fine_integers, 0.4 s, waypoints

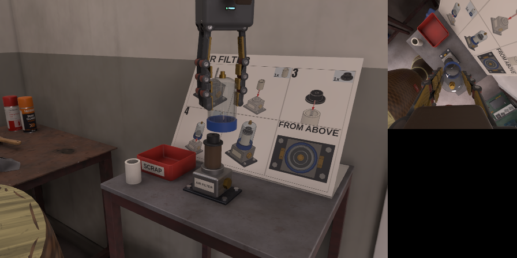R 511 102 203, 1 1 -100, 95 -31 1, 52. Camera 154 -320 305, 54 79 -29, 82 -57 0
51111,10246,20325,-25392,-18495,-195,5196

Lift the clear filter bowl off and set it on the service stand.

54162,2880,15534,-28029,-14140,-32,4208
